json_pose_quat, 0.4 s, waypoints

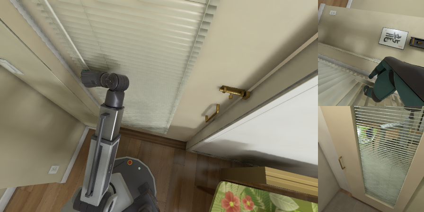R 542 -282 1186, 86 -14 -49, 16 99 0, 8, tips 15 29 122, 15 66 123, 6 36 86, -9 31 78, -18 32 70. Camera 9 -308 1787, 33 -26 -91, -54 -84 5
{"arm": {"position": [0.542, -0.282, 1.186], "rotation": [0.503, 0.067, 0.860, -0.042], "gripper": 0.008, "thumb": [0.015, 0.029, 0.122], "index": [0.015, 0.066, 0.123], "middle": [0.006, 0.036, 0.086], "ring": [-0.009, 0.031, 0.078], "little": [-0.018, 0.032, 0.070]}}

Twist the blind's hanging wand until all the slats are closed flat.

{"arm": {"position": [0.543, -0.281, 1.186], "rotation": [0.503, 0.061, 0.861, -0.036], "gripper": 0.003, "thumb": [0.015, 0.033, 0.122], "index": [0.016, 0.063, 0.122], "ring": [-0.009, 0.031, 0.077]}}
